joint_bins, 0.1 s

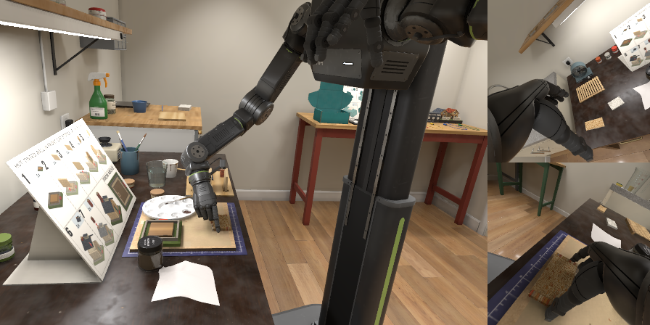R joints 18 22 -42 67 75 -62 -63, 381 -94 21, -29 7 -95, 23 97 0, 57, tips 13 -9 104, 13 85 105, 6 37 54, -8 34 49, -18 34 44. L joints -58 81 78 131 79 -77 33, 398 375 486, 0 0 -100, -100 0 0, 81, tips 13 10 103, 18 -89 104, 3 -90 105, -11 -90 102, -24 -88 86. Torso joints 886. Base. Camera 667 704 478, -39 -87 -31, -92 39 7

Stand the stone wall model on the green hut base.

124 134 127 146 118 134 138 131 128 128 128 128 128 128 128 128 128 128 128 128 128 128 128 128 128 128 128 128 128 128 255 128 128 128 128 128 128 128 128 128 128 128 128 128 128 128 128 128 128 128
